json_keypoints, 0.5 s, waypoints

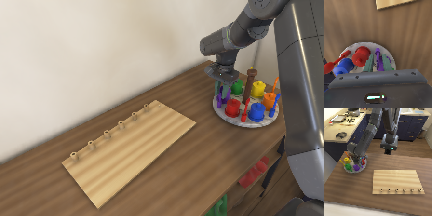R 599 -244 95, 0 0 -100, 99 15 0, 24. Base. Camera 99 313 631, 68 -36 -64, -52 -85 -7
{"arm": {"points": [598.6, -244.0, 215.2, 576.6, -246.9, 95.2, 620.6, -240.4, 95.2]}, "base": [0.0, 0.0, 0.000]}

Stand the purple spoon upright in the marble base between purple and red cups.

{"arm": {"points": [586.9, -229.6, 314.9, 547.1, -235.6, 195.1, 625.7, -223.9, 194.7]}, "base": [-0.1, 0.0, 0.000]}
